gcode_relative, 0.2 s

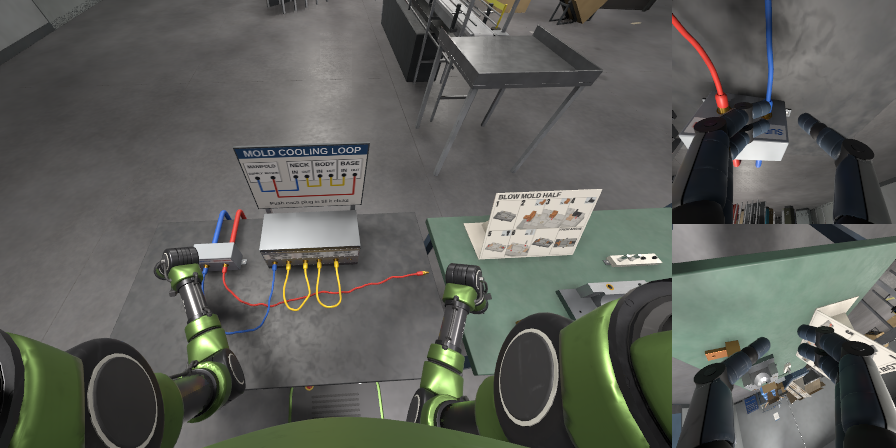R 360 -493 152, 37 -54 -76, 93 15 35, 30, tips 0 -24 145, 12 23 147, -12 23 147. L 491 513 134, 27 11 -96, -12 99 8, 30, tips 0 24 145, 12 -23 147, -12 -23 147. Base. Camera 103 -3 977, 57 -3 -82, -6 -100 0

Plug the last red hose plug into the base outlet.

T1 G91 G1 X32.2 Y27.6 Z-22.0 A6.7 B3.1 C1.7 S29.8
T2 G91 G1 X-20.5 Y9.0 Z19.6 A5.3 B-5.4 C2.9 S30.0
